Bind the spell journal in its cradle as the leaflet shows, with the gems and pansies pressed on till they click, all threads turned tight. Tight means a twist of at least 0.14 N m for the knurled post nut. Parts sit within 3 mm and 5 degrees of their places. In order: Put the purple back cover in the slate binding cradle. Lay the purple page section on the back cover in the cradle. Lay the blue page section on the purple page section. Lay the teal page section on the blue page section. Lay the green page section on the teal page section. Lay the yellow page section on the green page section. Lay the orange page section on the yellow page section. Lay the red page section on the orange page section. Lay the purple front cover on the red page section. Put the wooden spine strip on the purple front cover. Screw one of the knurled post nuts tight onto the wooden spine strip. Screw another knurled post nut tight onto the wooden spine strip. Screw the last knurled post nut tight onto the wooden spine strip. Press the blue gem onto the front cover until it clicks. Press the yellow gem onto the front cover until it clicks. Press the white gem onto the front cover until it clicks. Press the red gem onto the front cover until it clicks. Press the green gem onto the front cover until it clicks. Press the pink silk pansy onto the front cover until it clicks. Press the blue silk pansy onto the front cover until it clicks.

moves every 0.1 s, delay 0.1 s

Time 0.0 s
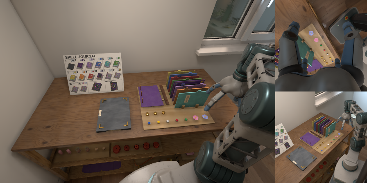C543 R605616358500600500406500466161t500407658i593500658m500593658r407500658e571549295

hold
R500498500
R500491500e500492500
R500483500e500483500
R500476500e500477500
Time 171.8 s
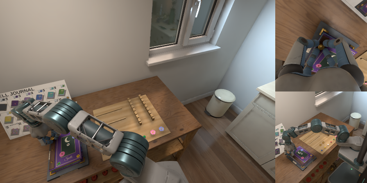C543 R373677343500600499599500513025t500478657i522500657m500522657r478500658e437590320

Rm500502500
R500499500500487500500i501500500m500501500
R500499500500463500500
R500499500500445500500
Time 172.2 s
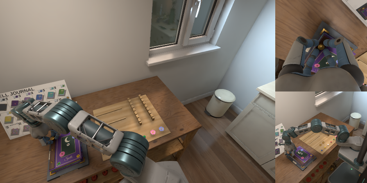C543 R373677343501600499594500535028t500477657i523500658m500523657r476500658e437590320

R500499500500438501500
R500500500500438500500
R501500500500438500500
R500500499500437500500
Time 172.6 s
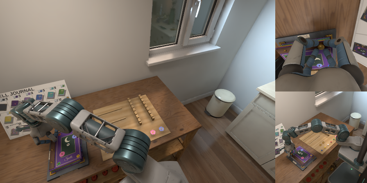C543 R373677343501600500532500595028t500477657i524500658m500523657r476500658e438591321

R500499500500437500500
R500499500500438500500e504507504
R500500500500438500500
R501500501500438500500
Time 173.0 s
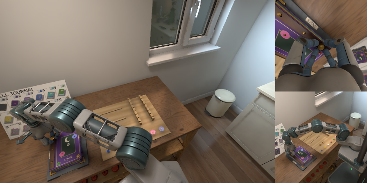C543 R373677343500600500446500584028t500477657i524500658m500523657r476500658e440593322

R500500500500437500500
R500500499500437500500
R501500500500438500500
R500500500500438500500
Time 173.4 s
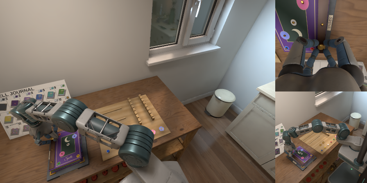C543 R373677343500600500402499521028t500477657i524500658m500523657r476500658e440593323

R500500500500438499500
R500500500500438499500
R500500500500438500500e503508503
R500500500500437501500
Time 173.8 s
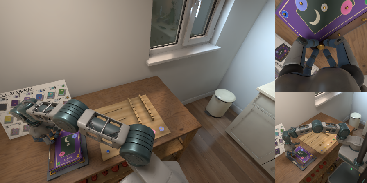C543 R373677343500600500422500437028t500477657i524500658m500523657r476500658e441595324

R501500500500437500500
R500499500500438500500
R500500500500438500500
R500500501500438500500
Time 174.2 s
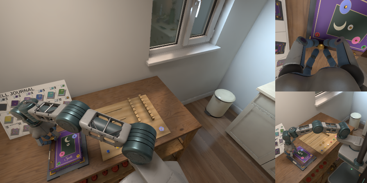C543 R373677343500600499512499401028t500477657i524500658m500523657r476500658e442598325

R500500500500437501500
R500501499500445501500t500504501i495500500m500495500r506500500
R500501500500460500500
R500500500501477500500t500504500i495500500r506500500
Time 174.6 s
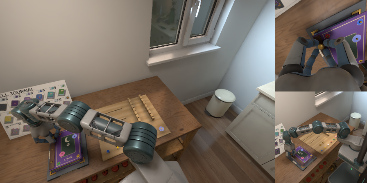C543 R373677343500600499574500432024t500478658i522500658m500522657r479500658e442599325

R500500500500490500500t500506500i495500500m500495500r506500500
Rt500506499i499500499m500501500r506500499
R500500500t500505497i492500496m500494497r508500496
Rt500512492i480500489m500481489r520500488
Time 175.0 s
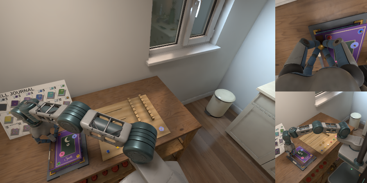C543 R373677343500600499583500444019t500482658i520500658m500519658r483500659e442599325

R501500500500504500500t500518488i470500482m500471482r529500481
R501500500500524500500t500514492i476500487m500478488r523500486e501502501
R501499500500546500500
R501499500500557500500t500515492i475500485m500478487r524500485
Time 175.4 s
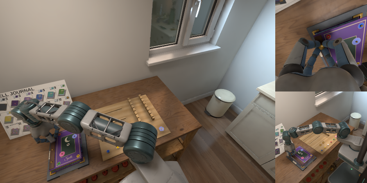C543 R373677343500600499560500420016t500482656i519500657m500517656r484500657e442600325

R501500500500560500500t500517491i472500483m500475485r527500483
R501499500500560500500t500519489i469500480m500472482r530500480
R501499500500560500500t500520489i468500479m500471481r531500479e499497499
R501500499500560499500
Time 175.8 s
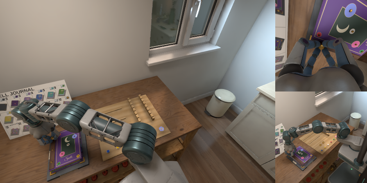C543 R373677343499600500480500402015t500483656i518500657m500517656r484500657e442597325

R501499499500560500500
R501499499500560500500
R501499499500560500500
R501500499500560499500
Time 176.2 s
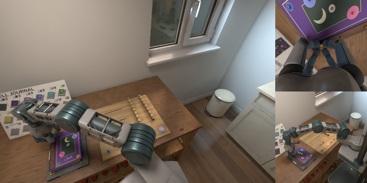C543 R373677343499600500419500442015t500483656i518500657m500517656r484500657e441596324

R501500499500560500500
R500499498500560500500
R500499498499560500500e499499500
R500500498499559500500
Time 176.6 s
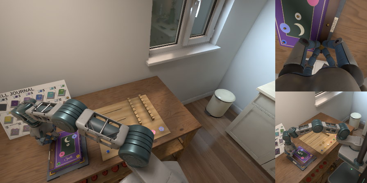C543 R373677343500600500406500534015t500483656i518500657m500517656r484500657e440594323

R500500499500559500500
R500500499500560500500
R499500499500560500500
R499499499500560500500
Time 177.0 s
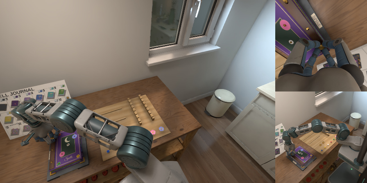C543 R373678343500600500454500589015t500483656i518500657m500517656r484500657e439593323

R499500499500560500500
R499500499500560501500
R500504499500560500500t500512493i478500485m500479486r526500482
R500505500500560500500e498500499
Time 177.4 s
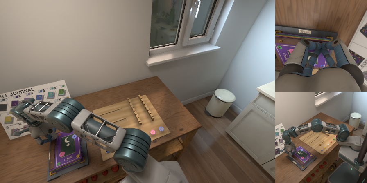C543 R373676343500600500546500589003t500489653i512500654m500511653r489500655e438590321

R500505500500560500500t500513492i476500484m500478485r525500482
R500505500500560500500
R500505500500557499500
R500505499500537500500
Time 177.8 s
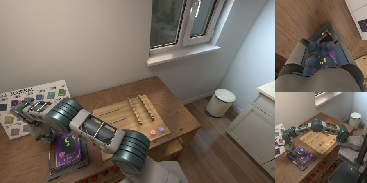C543 R373676343500600500594500535003t500489653i512500654m500511653r489500654e438590320

R500505500500515500500
hold
hold
R500502500t500512493i477500485r524500484
R500499500t500506496i484500490m500486491r516500490
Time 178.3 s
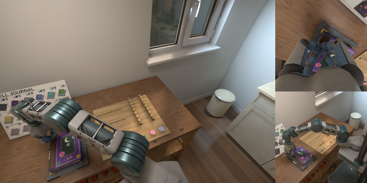C543 R373676343500600500599500514003t500489653i512500654m500511653r489500654e437589320

Rt500495502i500500499m500501500r499500499
R500499500500501500500t500487504i512500503m500513504r487500503
Rt500486504i514500503m500515504r485500503
Rm500512504r488500503
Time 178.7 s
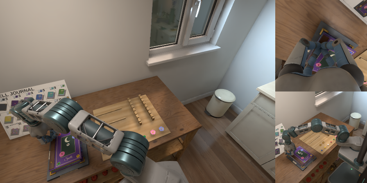C543 R373676343500600500599500513009t500485655i513500654m500513654r487500655e438589319

hold
Ri502500501
hold
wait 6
R501503500500478500500t500501500i496500499m500496499r503500499
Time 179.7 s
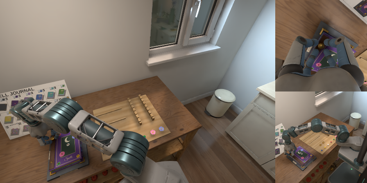C543 R373676343500600500599500513031t500475657i525500658m500525658r475500657e438589320

R501505500500456500500t500505498i490500496m500490496r509500496
R500504501500446500500t500502499i495500498m500496498r504500498
R500501500500446500500t500500501i502500501m500502501r499500501
R500500500500445500500m500505502
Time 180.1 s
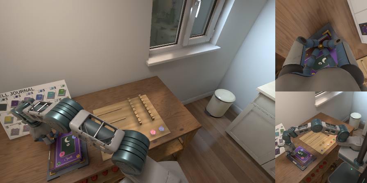C543 R373677343500600500581500558022t500478656i519500656m500519655r480500655e438590320

R500500500500445500500t500499501
R500500500500445500500
R500500500500445500500
R501500500500445500500
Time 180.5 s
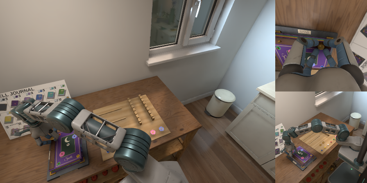C543 R373677343500600500506500600028t500476657i524500658m500523657r477500657e439591321

R501500500500445500500e502505504
R500500500500445500500
R500500500500449500500
R500502500500467500500
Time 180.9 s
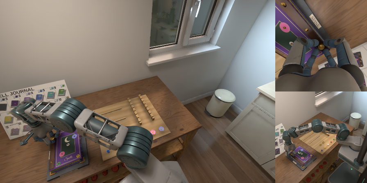C543 R373677343500600500441500581028t500476657i524500658m500523657r477500657e440592322

R500502500t500505500i494500500m500495500r505500500
R500502501
Rt500505500i494500500m500495500r505500500
Rt500505500i494500500m500495500r505500500
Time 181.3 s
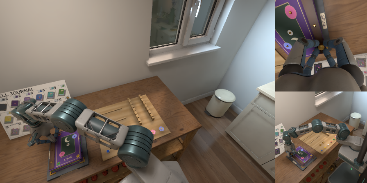C543 R373678343500600500420500560021t500480657i520500658m500520658r480500658e440593323

R500501500500500500500t500501500i498500499m500499500r501500500
Rt500509495i484500491m500485492r515500492
Rt500518489i471500481m500472482r528500482
Rt500524484i463500473m500463473r537500473
R500501500500504500500t500523486i464500474m500465475r536500474
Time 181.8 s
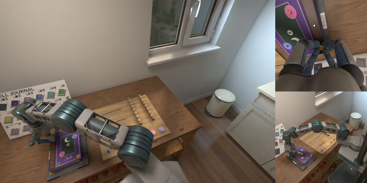C543 R373678343500600500420500560016t500483656i517500657m500518657r482500657e440593323

R500500500500519500500
R500500500500537500500r535500475
R500500500500547500500t500522487
R500500500500549500500
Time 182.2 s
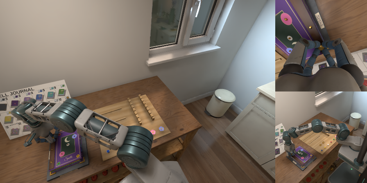C543 R373678343500600500445499583015t500484656i516500657m500517657r482500657e439592322

R501500501499550499500i466500476r536500474
R501500501499547500500e498501502
R502500501500531500500
hold
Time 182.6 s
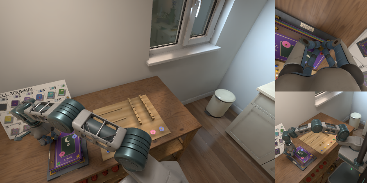C543 R373678343500600500507500600015t500484656i515500656m500518657r481500657e439592322

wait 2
Rt500511494i482500490m500481490r521500489
Rt500501500i499500500m500501500r499500500
Rt500498500i502500500m500502500r498500500
R502501500t500498500i502500500m500503500r497500500
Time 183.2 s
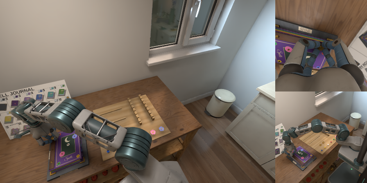C543 R373678343500600500511500599018t500483657i516500657m500519657r480500658e439592322

Ri501500499
hold
R500500500
R500498500i499500499
Rt500497499i502500499m500504500r498500500
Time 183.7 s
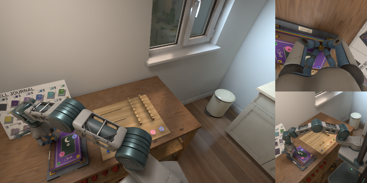C543 R373678343500600500512500599021t500481656i519500657m500521657r477500658e439592322

R501498500
Rt500498500i502500499m500502500
Ri501500500
Rt500499501i503500501
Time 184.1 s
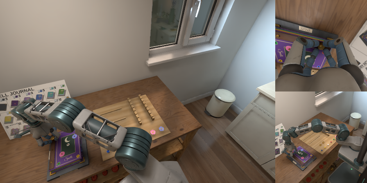C543 R373677343500600500512500599027t500478656i522500656m500524657r476500658e439591322

Rt500498501m500501500
Rt500498501i503500501
Rt500498501
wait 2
R500500500500483500500t500502499i498500499m500498499r504500498
R500500500500465500500t500505498i493500497m500493497r509500496
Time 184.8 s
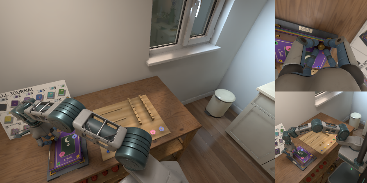C543 R373677343500600500510500600030t500476657i524500657m500525657r476500658e439591322

R500500500500457500500t500502500i498500500m500499500r503500499
R500500500500459500500t500503499i495500498m500495498r506500498
R500501500500474500500t500497501i504500502m500503502r495500502
R500502500500490500500t500503501i499500502m500499502r496500502
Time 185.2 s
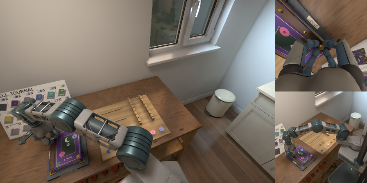C543 R373677343500600500455500589022t500479656i520500655m500521655r481500656e439592322

R500502500
Ri497500501m500497501
Rt500505500i495500500m500495500
Rt500505500i495500500m500499500
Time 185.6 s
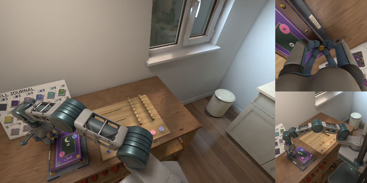C543 R373678343500600500451500587021t500481658i519500658m500521658r477500658e439592322

Rt500501499i498500499m500498499r501500499
R500502501t500509495i485500492m500484492r515500493
Rt500518489i472500482m500470482r529500484
R501501501500502500500t500524484i464500474m500463474r535500477
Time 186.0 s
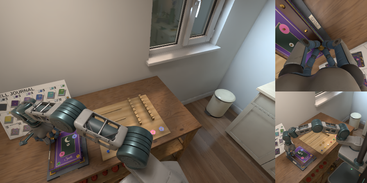C543 R373678343500600500451500587017t500483657i517500657m500519657r481500656e439593322

R501501501500512500500i466500475r532500479
R501501501500521500500t500523486
R501500501500517499500m500465476
hold
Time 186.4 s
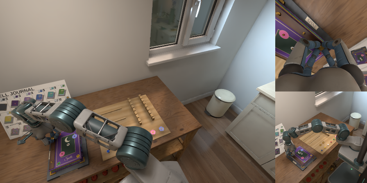C543 R373678343500600500469500595015t500484656i516500656m500518657r482500656e439592322

hold
Rt500517490i474500483m500472483r525500485
Rt500506497i491500495m500490495r509500496
Rt500499500i501500500m500501500r499500500
Rt500498500i503500500m500503500r497500500
hold
